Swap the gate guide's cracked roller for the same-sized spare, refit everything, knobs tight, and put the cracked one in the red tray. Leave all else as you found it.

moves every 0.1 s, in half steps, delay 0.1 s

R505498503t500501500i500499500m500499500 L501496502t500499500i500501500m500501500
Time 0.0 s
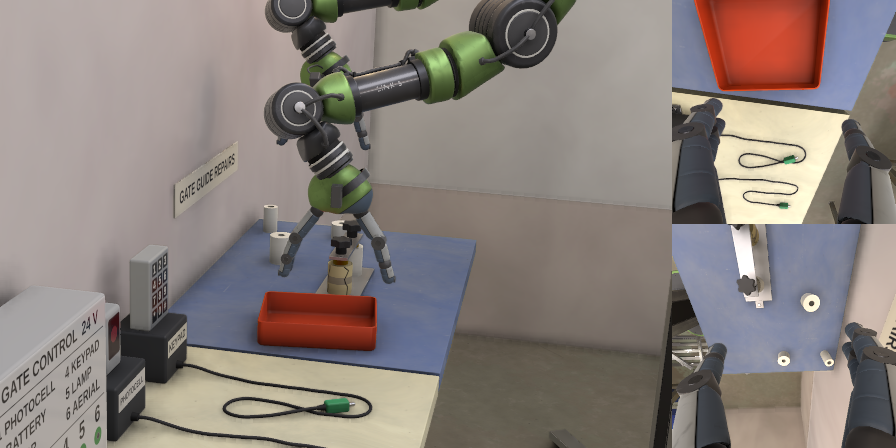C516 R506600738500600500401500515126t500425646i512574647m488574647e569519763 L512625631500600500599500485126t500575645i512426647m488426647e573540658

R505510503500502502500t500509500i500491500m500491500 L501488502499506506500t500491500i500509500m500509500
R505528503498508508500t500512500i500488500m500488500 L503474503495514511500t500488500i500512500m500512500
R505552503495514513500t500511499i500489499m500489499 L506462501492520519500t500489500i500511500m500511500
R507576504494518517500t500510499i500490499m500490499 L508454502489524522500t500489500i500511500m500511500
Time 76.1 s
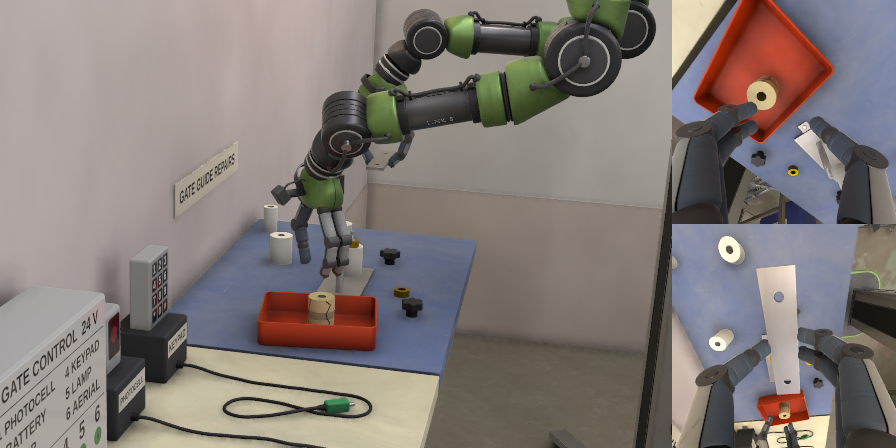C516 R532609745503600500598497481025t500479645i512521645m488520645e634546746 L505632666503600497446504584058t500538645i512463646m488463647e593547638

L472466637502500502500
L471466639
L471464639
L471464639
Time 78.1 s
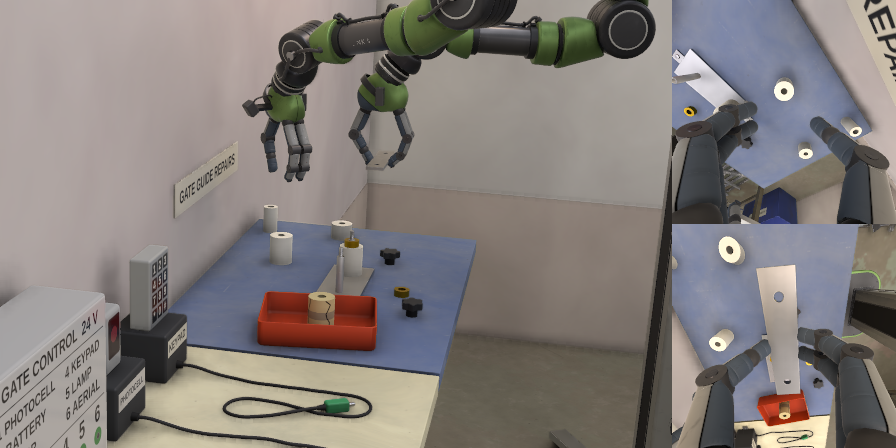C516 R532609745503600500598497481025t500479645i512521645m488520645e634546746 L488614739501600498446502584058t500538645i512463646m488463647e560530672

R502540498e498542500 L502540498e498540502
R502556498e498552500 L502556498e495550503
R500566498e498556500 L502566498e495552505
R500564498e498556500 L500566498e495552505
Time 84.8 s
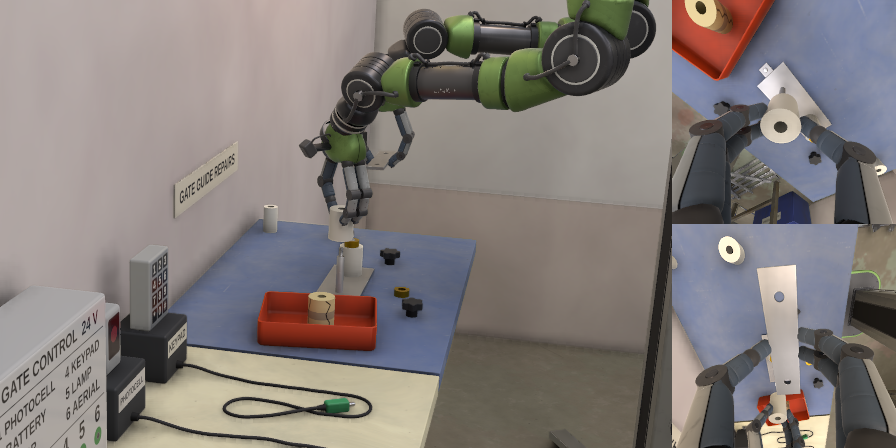C516 R532609745503600500598497481025t500479645i512521646m488521645e634546746 L514622696501600498446502584030t500522644i512475646m488476646e596547640

hold
hold
L502498498
hold
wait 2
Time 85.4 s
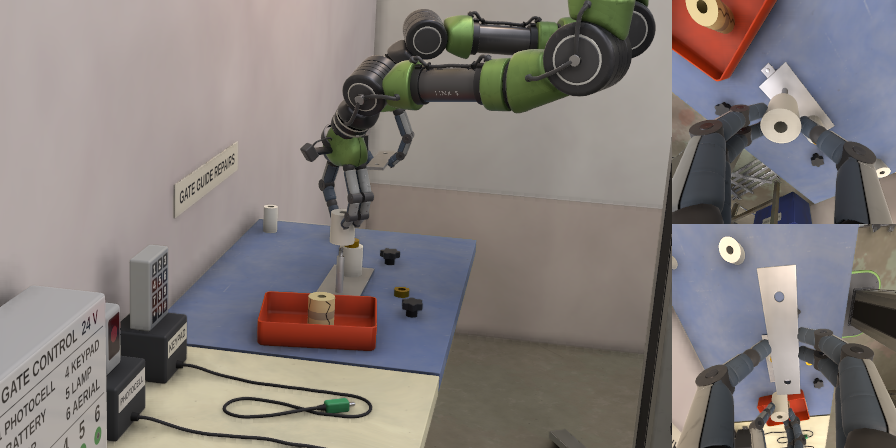C516 R532609745503600500598497481025t500479645i512521646m488521645e634546746 L515623695502600498446503584030t500522644i512475646m488476646e596547639

hold
L500506500498500500500
L500514502
L500524502
L500530500
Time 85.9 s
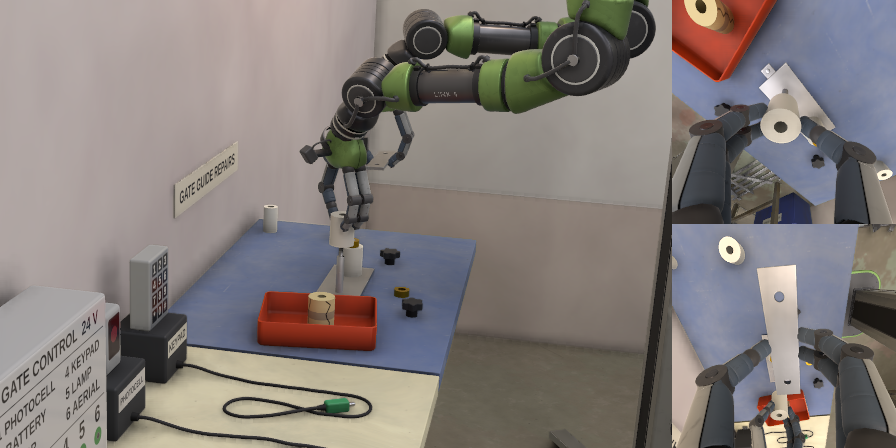C516 R532609745503600500598497481025t500479645i512521646m488521645e634546746 L515624695502600497446504584030t500522644i512475646m488476646e596547640

L502530498
L502528498
hold
hold
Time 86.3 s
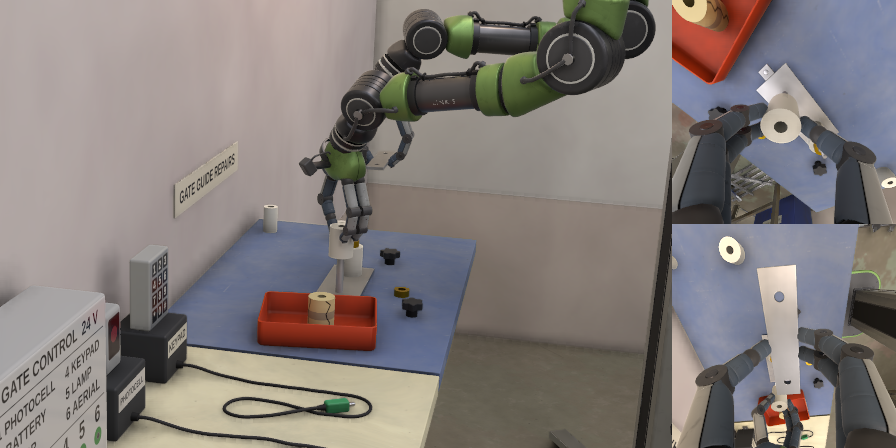C516 R532609745503600500598497481025t500479645i512521646m488521645e634546746 L515630695502600497446504584030t500522644i512475646m488476646e594547641

hold
hold
L502508498
L502520498
L502538498
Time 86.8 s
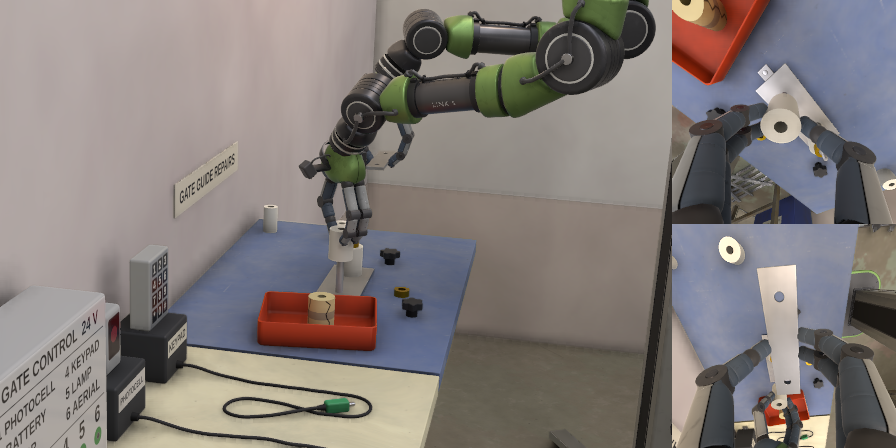C516 R532609745503600500598497481025t500479645i512521646m488521645e634546746 L515630695502600497446504584030t500522644i512475646m488476646e594547641

L500552500
L502560500
L502558500
L502546500
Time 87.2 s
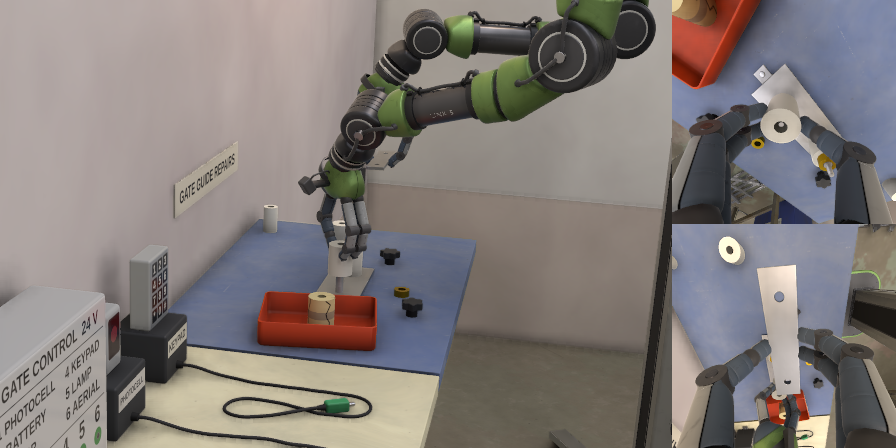C516 R532609745503600500598497481025t500479645i512521646m488521645e634546746 L515638695502600497446504584030t500522644i512475646m488476646e591546643

L502534498t500478492i500522493m500521493
L502518498500502500500t500492498i500508498m500507498
Lt500501500i500499500m500499500
Lt500501499i500498500m500498500
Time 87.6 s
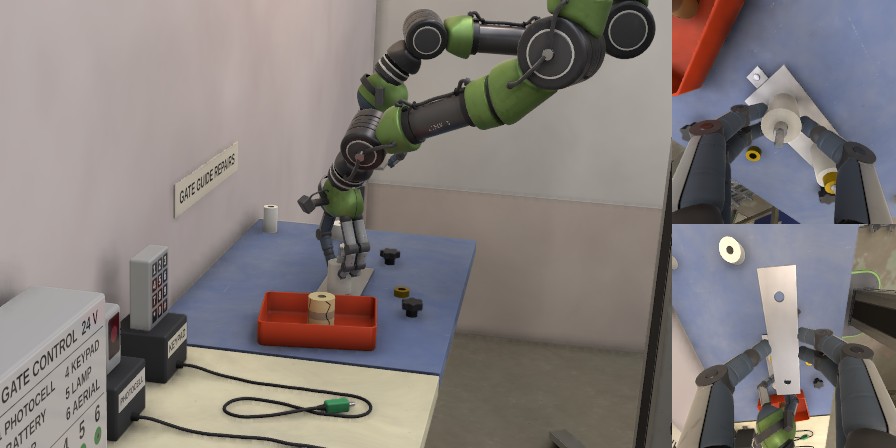C516 R532609745503600500598497481025t500479645i512521646m488521645e634546746 L515645695502600497446504584031t500523644i512475646m488476646e588546644

Lt500502500i500497500m500497500
Lt500503500i500496500m500496500
Lt500511501i500490500m500490500
Lt500511501i500493500m500492500
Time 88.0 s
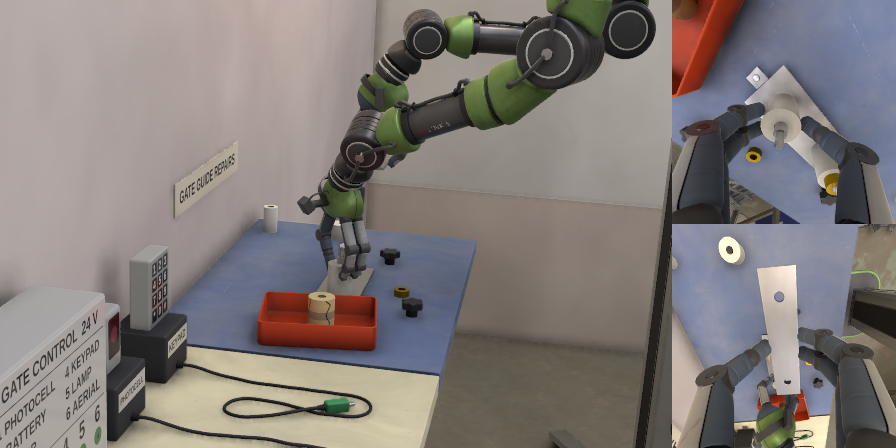C516 R532609745503600500598497481025t500479645i512521646m488521645e634546746 L515645695502600497447504584038t500526644i512471646m488472646e588546644

hold
hold
L502488500
L502474500
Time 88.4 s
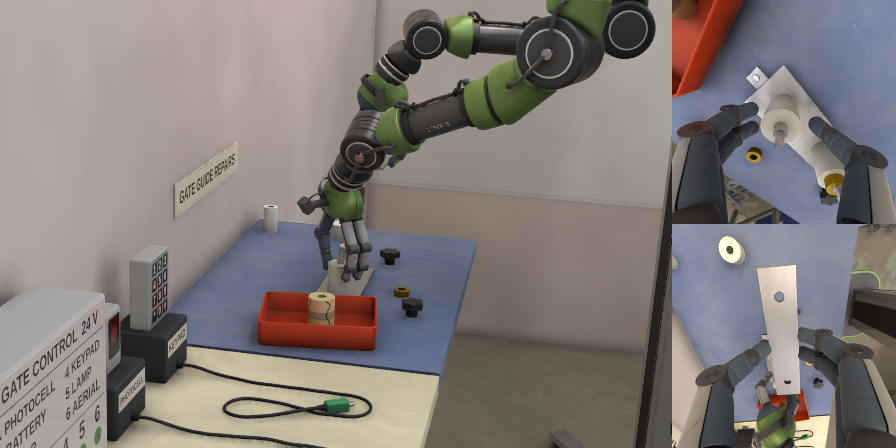C516 R532609745503600500598497481025t500479645i512521646m488521645e634546746 L515645695502600497446504584055t500537645i512464646m488465646e588546644

L508448501
L516430501t500496500i500504500m500504500
L540430506t500495500i500505500
Rt500532483i500475490m500476490 L564446508m500504500
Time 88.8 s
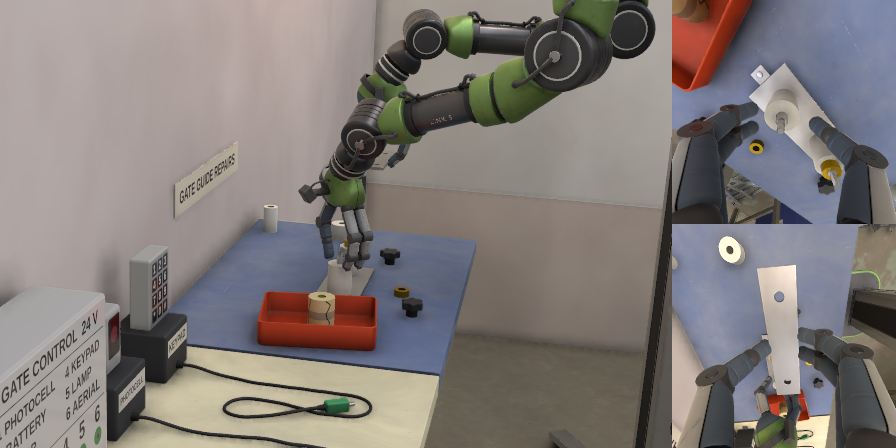C516 R532609745503600500598497481025t500479645i512521646m488521645e634546746 L515639696502600497447504584054t500536645i512465646m488465646e591546642

L593478512t500498500i500501500m500501500
L609506515t500495499i500504500m500504500
L611530515502500500500t500499500i500501500m500501500
L597544514t500496500i500504500m500503500
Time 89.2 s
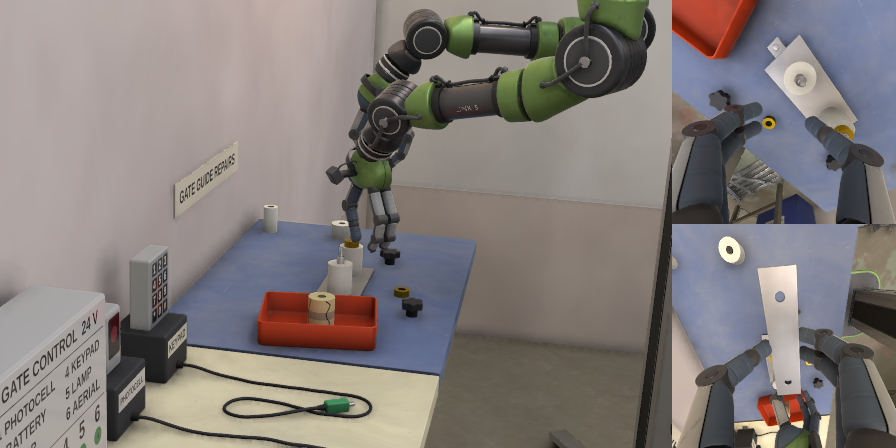C516 R532609745503600500598497481025t500480644i512521646m488521645e634546746 L528633697502600496446504584046t500531645i512469646m488469646e602547636

L568552509t500501501i500500501m500500501
L538558505
L516552501i500499500
L506540501
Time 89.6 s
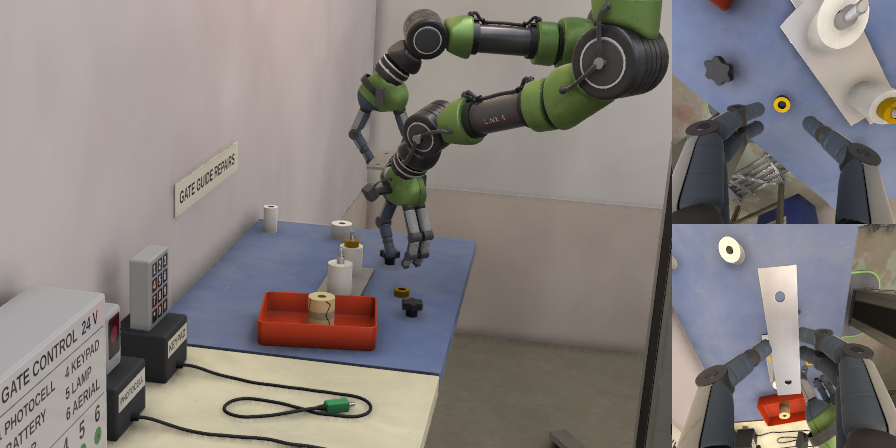C516 R532609745503600500598497481025t500480644i512521646m488521646e634546746 L541641699502600497446503584043t500530645i512470647m488470647e605547633

L502524498
L502510498
hold
hold
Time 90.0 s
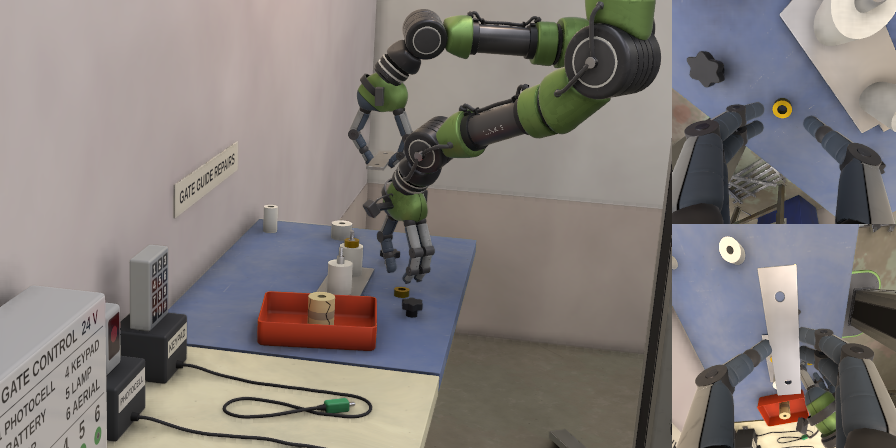C516 R532609745503600500598497481025t500480644i512521646m488521646e634546746 L541646699502600497446503584044t500531646i512470647m488470647e604547634

hold
L502506500
L502516500t500497500i500504500m500504500
L502528500t500496499i500503499m500504499
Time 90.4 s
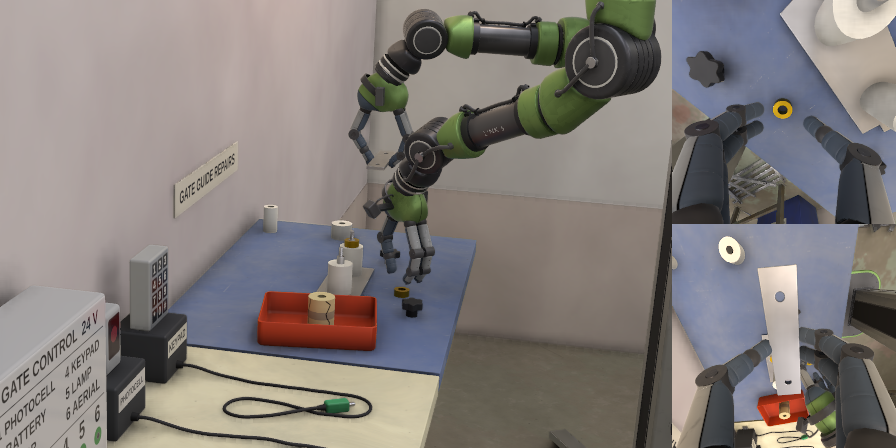C516 R532609745503600500598497481025t500480644i512521646m488521646e634546746 L541647699502600497446503584044t500531646i512470647m488470647e604547634

L502534498t500497500i500503500
L502532498t500497499i500502499m500503499
L502526498t500497500i500502500m500503500
L502516498t500490500i500510500m500511500
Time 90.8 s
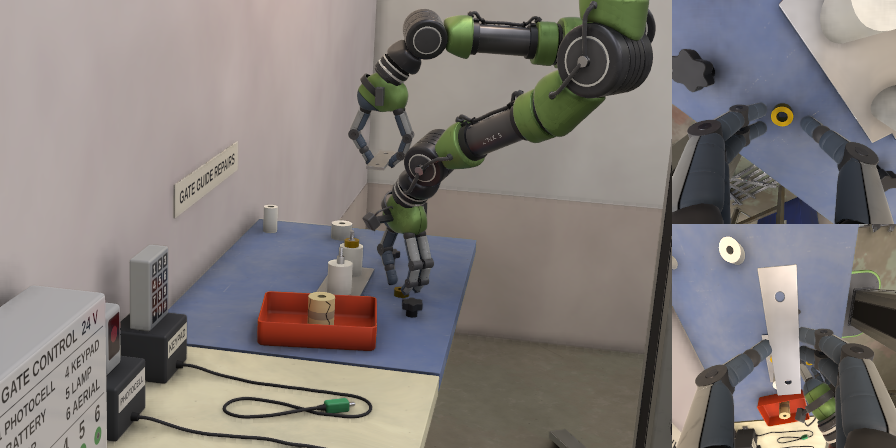C516 R532609745503600500598497481025t500480644i512521646m488521646e634546746 L541652699502600497447503584036t500527645i512474646m488474646e602547636

Lt500489501i500510501m500511501
L502504498t500499500i500501500m500500501
Lt500497499i500502499m500502499
Lt500494497i500505498m500505498
